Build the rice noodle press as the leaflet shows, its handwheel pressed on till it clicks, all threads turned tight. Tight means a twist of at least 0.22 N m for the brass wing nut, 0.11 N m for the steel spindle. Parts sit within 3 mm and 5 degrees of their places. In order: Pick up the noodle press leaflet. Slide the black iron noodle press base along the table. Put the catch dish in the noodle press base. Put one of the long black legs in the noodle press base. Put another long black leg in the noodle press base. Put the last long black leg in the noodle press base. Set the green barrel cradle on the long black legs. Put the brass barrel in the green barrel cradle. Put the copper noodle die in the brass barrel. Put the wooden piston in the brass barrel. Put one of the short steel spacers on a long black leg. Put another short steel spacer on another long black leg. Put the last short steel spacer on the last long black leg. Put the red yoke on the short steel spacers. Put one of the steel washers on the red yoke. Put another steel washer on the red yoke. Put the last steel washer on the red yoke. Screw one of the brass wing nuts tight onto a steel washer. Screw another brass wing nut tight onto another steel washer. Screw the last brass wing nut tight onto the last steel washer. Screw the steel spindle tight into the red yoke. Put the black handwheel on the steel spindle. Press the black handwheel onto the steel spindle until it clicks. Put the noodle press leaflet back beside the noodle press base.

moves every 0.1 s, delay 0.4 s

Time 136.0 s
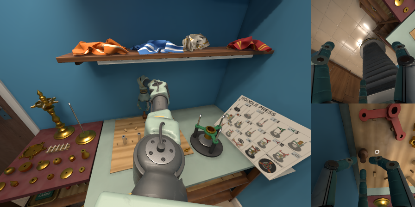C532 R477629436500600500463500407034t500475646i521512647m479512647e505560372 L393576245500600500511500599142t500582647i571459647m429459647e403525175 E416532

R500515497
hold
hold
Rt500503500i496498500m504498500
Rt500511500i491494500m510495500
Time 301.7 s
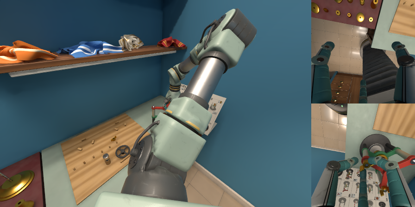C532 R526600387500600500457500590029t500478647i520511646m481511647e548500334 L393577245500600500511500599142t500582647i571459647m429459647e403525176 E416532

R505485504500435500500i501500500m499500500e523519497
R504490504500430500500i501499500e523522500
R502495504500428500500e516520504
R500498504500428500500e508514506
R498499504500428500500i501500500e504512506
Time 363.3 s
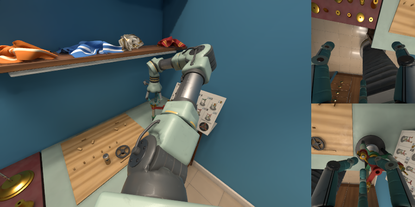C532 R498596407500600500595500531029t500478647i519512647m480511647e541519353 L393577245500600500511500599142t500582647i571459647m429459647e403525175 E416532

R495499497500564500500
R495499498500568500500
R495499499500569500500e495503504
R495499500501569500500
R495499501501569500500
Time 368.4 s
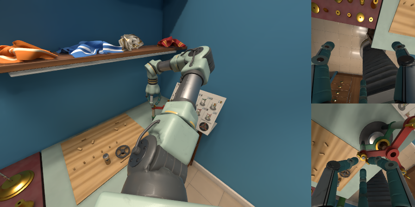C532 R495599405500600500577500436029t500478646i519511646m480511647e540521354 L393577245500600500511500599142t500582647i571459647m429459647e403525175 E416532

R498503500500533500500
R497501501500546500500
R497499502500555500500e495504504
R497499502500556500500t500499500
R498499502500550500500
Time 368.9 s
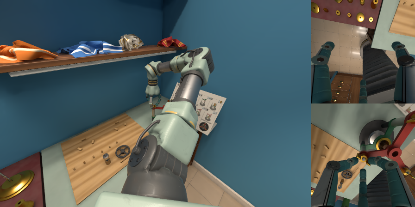C532 R495601406500600500570500428029t500478646i519511646m480511647e540521355 L393577245500600500511500599142t500582647i571459647m429459647e403525175 E416532

R499499502501542500500i498501500
R499499502501537500500
R500499502500535500500
R500499502500534500500i497501500
R501499502500534500500e497504504
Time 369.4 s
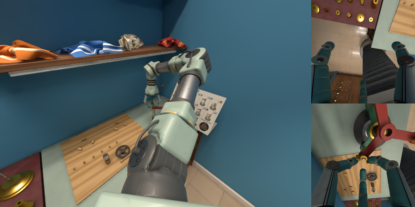C532 R493601407500600500503500400030t500478646i521510647m480511647e539522356 L393577245500600500511500599142t500582647i571459647m429459647e403525175 E416532

R501499502500534500500t500499501i495502499
R501499502500535501500
R502499502500535500500i494502499
R502499501501533500500i493502499
R502499500500527500500i492503498
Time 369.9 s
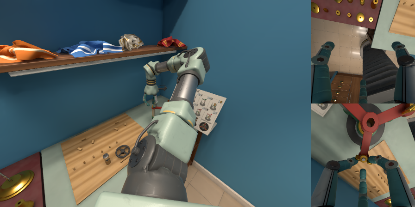C532 R493601408500600500454500411031t500478646i522510647m480511647e537522357 L393577245500600500511500599142t500582647i571459647m429459647e403525175 E416532

R502499499500520500500i491503498
R502499499500515500500i490503498
R502499498500513500500i489503497
R501499498500512501500
R501499498500512501500i488504497
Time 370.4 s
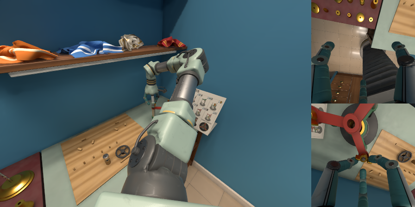C532 R493601410500600500420500440031t500478647i524510647m480511647e537522357 L393577245500600500511500599142t500582647i571459647m429459647e403525175 E416532

R501498498500497500500i487504497
Ri486504497
Ri485504496
Rt500498500
Ri486503496
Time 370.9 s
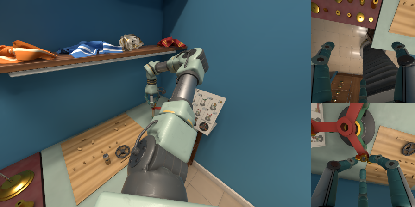C532 R493601410500600500411500455031t500478647i524510647m480511647e536522357 L393577245500600500511500599142t500582647i571459647m429459647e403525175 E416532

R500498498500490500500
R499498496500472500500
R498492495500465501500t500489500i494507497m493504500
R498481496501473501500t500487500i497507497
R499473494t500493500i501506498
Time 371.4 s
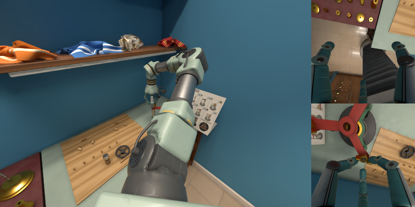C532 R493601410501600500415500448030t500478646i521512647m480511647e536522357 L393577245500600500511500599142t500582647i571459647m429459647e403525175 E416532

R501473488t500499500i502505499
R499482475500498500500t500502500i509498502m499501500e510490490
R493492461500497500500t500502500i509496502
R482502449500495501500
R468508442500492501500
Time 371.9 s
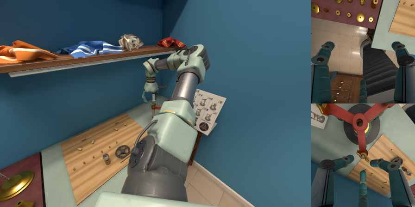C532 R492596408500600500437500422043t500467647i517519644m474515647e536520356 L393577245500600500511500599142t500582647i571459647m429459647e403525175 E416532

R457513439499490500500i502499501
R450517439499489500500
R448521441499488500500e474514520
R447523442500488500500e469520525
R446524444500488501500
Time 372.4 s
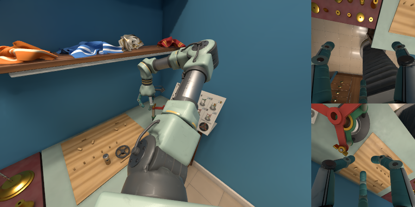C532 R485595391500600501442500418046t500469647i526516646m473515647e541516351 L393577245500600500511500599142t500582647i571459647m429459647e403525175 E416532

R446524445500488501500
R446526446499488501500
R446528446499488500500
R450528450499490500500
R457526458500492501500
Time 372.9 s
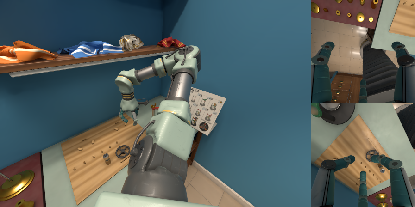C532 R463604367501600501457501410046t500469647i527515647m473515647e531520359 L393577245500600500511500599142t500582647i571459647m429459647e403525176 E416532

R466524466500494501500e456605512
R471524471500495501500e459603502
R473527472
R477526476500498501500
R484524482
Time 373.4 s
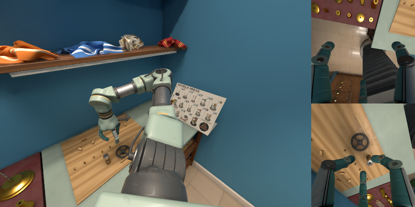C532 R442616346501600500472500404046t500469647i527515647m473515647e508544371 L393577245500600500511500599142t500582647i571459647m429459647e404525176 E416532

R493518490
R499510496
hold
hold
hold
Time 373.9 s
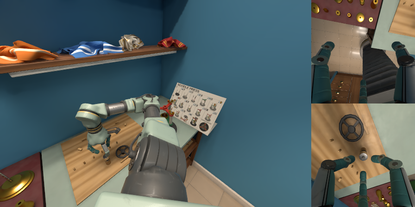C532 R432627337500600500476500403046t500469647i527515647m473515647e493577370 L393577245500600500511500599142t500582647i571459647m429459647e404525175 E416532

hold
R500511500
R500523500
R501531500
R501528500
R501518499
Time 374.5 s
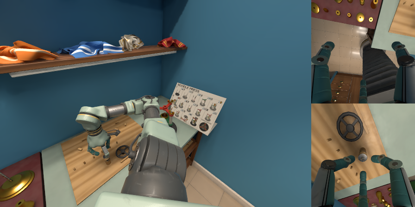C532 R431629336500600500476500403046t500469647i527515647m473515647e493578370 L393577245500600500511500599142t500582647i571459647m429459647e403525175 E416532

hold
hold
Rt500504500i496498500m504498500
Rt500512500i489494500m510494500
Rt500502500i497498499m503498499
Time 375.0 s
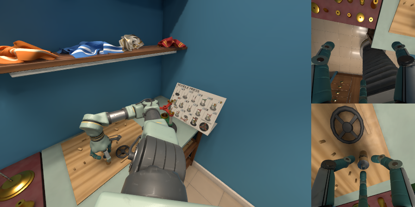C532 R431640337500600500476500403046t500469647i527515647m473515647e494583368 L393577245500600500511500599142t500582647i571459647m429459647e403525175 E416532

Rt500508498i489494496m511494496
Rt500503500i498499500m502499500
Rt500508498i491495497m508495497
Rt500512495i485491493m514491493
Rt500516492i479488488m520488488
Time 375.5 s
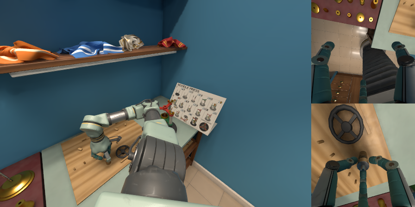C532 R431641337500600500476500403032t500476647i521512647m479512647e494583368 L393577245500600500511500599142t500582647i571459647m429459647e403525176 E416532

R501498499i481489488m519489489
R501494499
R501489499
R501482499i482489489
R501478499
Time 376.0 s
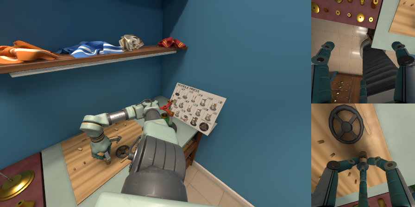C532 R431641337500600500476500403024t500479646i517510646m483510645e494583368 L393577245500600500511500599142t500582647i571459647m429459647e403525176 E416532

R502475499
R502476499
R501482499
R501490499
hold
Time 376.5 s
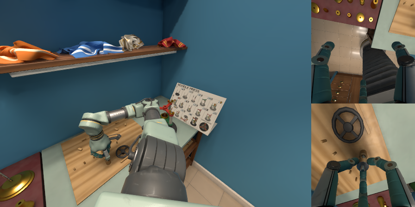C532 R431636337500600500476500403024t500479646i517510645m483510645e494581369 L393577245500600500511500599142t500582647i571459647m429459647e403525175 E416532

hold
hold
hold
R507489504
R514479509500498500500
R524471518500491500500
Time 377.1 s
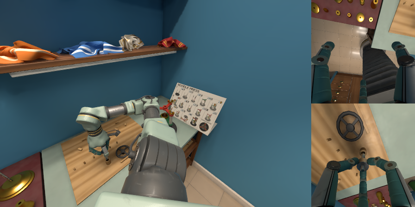C532 R431630337500600500476500403024t500479646i517510645m483510645e493579369 L393577245500600500511500599142t500582647i571459647m429459647e403525175 E416532

R531469524500482500500
R536469529501472500500e540396501
R541468532500463500500e542389489
R545467535500457500500
R548467538499452500500
R549467539500449500500
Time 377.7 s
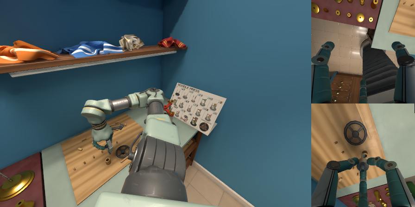C532 R437623342500600500484500401024t500479646i517510645m483510645e501565372 L394577245500600500511500599142t500582647i571459647m429459647e404525175 E416532

R548469538500448500500
R546471537500448500500
R545473535500448500500
R544474535500448500500
R544474534500448500500
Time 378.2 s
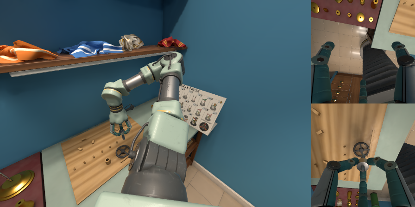C532 R453612355500600500537500407024t500479646i517510645m483510645e520524364 L393577245500600500511500599142t500582647i571459647m429459647e403525175 E416532

R544474534501448500500
R544475534501448500500e524494483
R545475535501448500500
R545476536500448500500
R547476537500448499500
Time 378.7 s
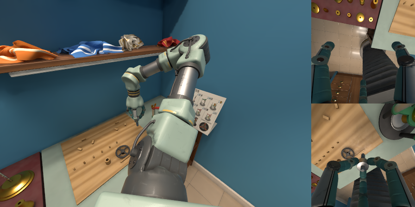C532 R474599372500600499593500464024t500479646i517510645m483510645e535511352 L393577245500600500511500599142t500582647i571459647m429459647e403525175 E416532

R547477537500448499500
R549478539501449500500
R549481539500452500500
R545487535500461500500
R538493529500473499500
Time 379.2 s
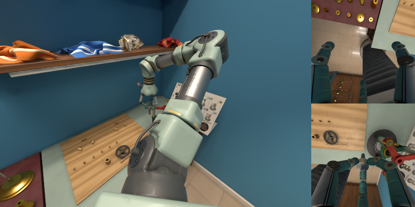C532 R490591386499600500595501530024t500479646i517510645m483510645e545509345 L393577245500600500511500599142t500582647i571459647m429459647e403525175 E416532

R526502520501485500500
R517508512
R508508505
hold
hold
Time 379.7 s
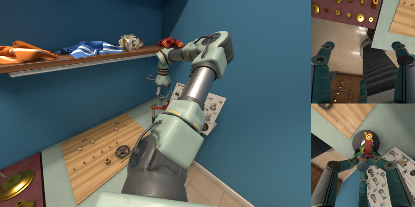C532 R511583404500600499553501585024t500479646i517510645m483510645e547510344 L393577245500600500511500599142t500582647i571459647m429459647e403525175 E416532

hold
hold
R501500498
R501502497
R501504497
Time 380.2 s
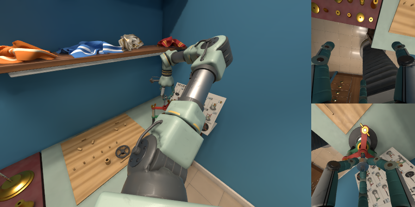C532 R516586407500600500548500587024t500479646i517510645m483510645e548513345 L393577245500600500511500599142t500582647i571459647m429459647e403525175 E416532

R501505498
R501505498
R501505498
R501505498
R501505499
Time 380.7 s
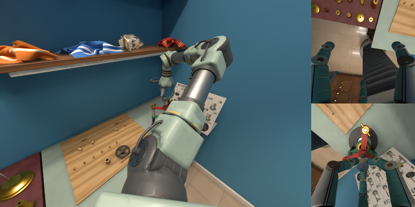C532 R516587407500600500549500587024t500479646i517510645m483510645e548513345 L393577245500600500511500599142t500582647i571459647m429459647e403525175 E416532

R501505499
R501505499
R501505498
R501505498i482488489m520490489
R501505498
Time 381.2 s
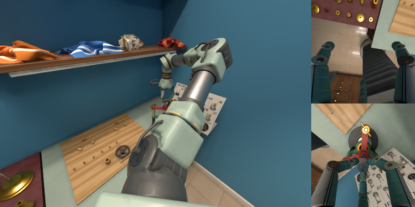C532 R516591407500600500548500587024t500479646i517510645m483510645e548515346 L393577245500600500511500599142t500582647i571459647m429459647e403525175 E416532

R501505499
R501505499
R501504499
R501504498e500507504
R501505498
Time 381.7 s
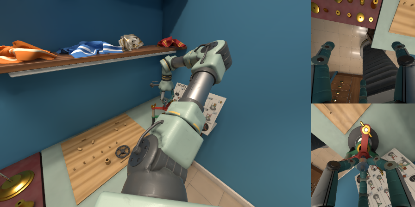C532 R516594407500600500549500587024t500479646i517509645m484510645e549516346 L393577245500600500511500599142t500582647i571459647m429459647e403525175 E416532

R501505498
R501505499
Rt500514493i480489488m518488489
R501498498
hold
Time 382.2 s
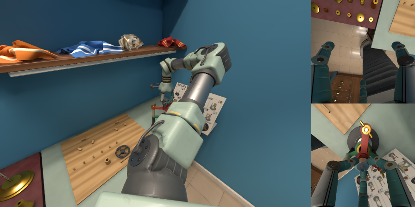C532 R516596407500600500548500587024t500480646i517510645m484511645e549518347 L393577245500600500511500599142t500582647i571459647m429459647e403525175 E416532

hold
hold
hold
hold
R500499498
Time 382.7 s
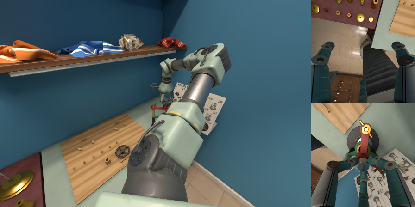C532 R516597407500600500549500587024t500480645i517510645m484511645e550518347 L393577245500600500511500599142t500582647i571459647m429459647e403525175 E416532

R500500498500502500500
R500500498500515500500
R500500498500532500500
R500500498500551500500
R500500499500564500500t500513494i479490488m517487489
R500500499500572500500e495499503
R500500499500575500500
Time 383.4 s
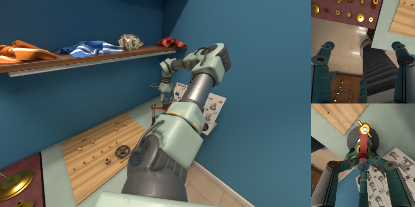C532 R516597407500600500555500583024t500480645i517510645m484511645e549518347 L393577245500600500511500599142t500582647i571459647m429459647e403525175 E416532

R500500499500575500500
R500500500500574500500
R500500500500574500500
R500500500501574500500e495498502
R501500500501575500500
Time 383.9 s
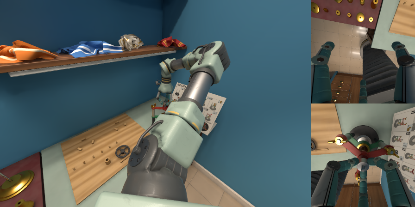C532 R516597407500600500600500504024t500480645i517510645m484511645e548517347 L393577245500600500511500599142t500582647i571459647m429459647e403525175 E416532

R501500500501575500500
R501500501500575500500
R501500501500575500500
R501500501500574500500e492495502
R502500500501574500500
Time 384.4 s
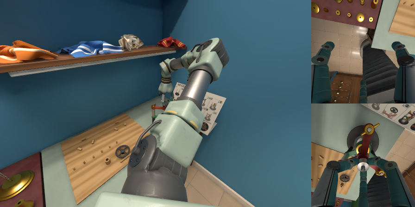C532 R516597407500600500550500414024t500480645i517510645m484511645e546515348 L393577245500600500511500599142t500582647i571459647m429459647e403525176 E416532

R502500500501574500500
R502500500501575500500
R502500500500575500500
R502500500500575500500
R503500499500575500500e485491502
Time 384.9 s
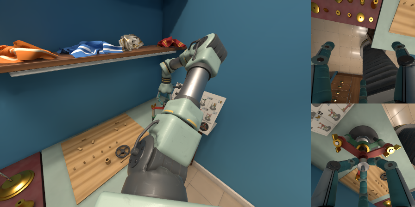C532 R516597407500600500447500415024t500480645i517510645m484511645e543512348 L393577245500600500511500599142t500582647i571459647m429459647e403525176 E416532

R503500499500575500500
R502500499500575500500
R502500499500573500500
R502500498500564500500e482492503
R502500498500551500500
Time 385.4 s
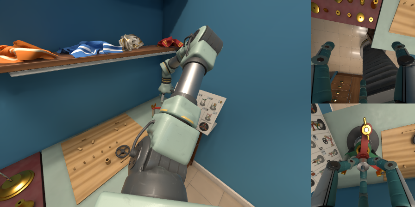C532 R516597407500600500400500507024t500480645i517510645m484511645e538507348 L393577245500600500511500599142t500582647i571459647m429459647e403525176 E416532

R502500498500532500500
hold
hold
hold
hold
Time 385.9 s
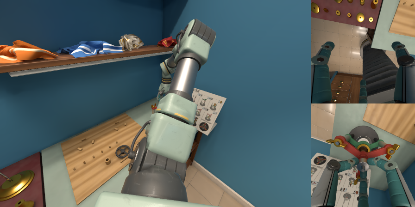C532 R516598407500600500446500584024t500480645i517510645m484511645e531503347 L393577245500600500511500599142t500582647i571459647m429459647e403525175 E416532

R502499499500494500500t500507497i489494495m509493495
R501498499500485500500t500501500i499500500m501500500
R501498499500465500500t500498500i501501500m499501500
R501498499500446500500t500497500i502501500m498501500
R501498499500433500500e518513501
R501498499500428500500t500499500
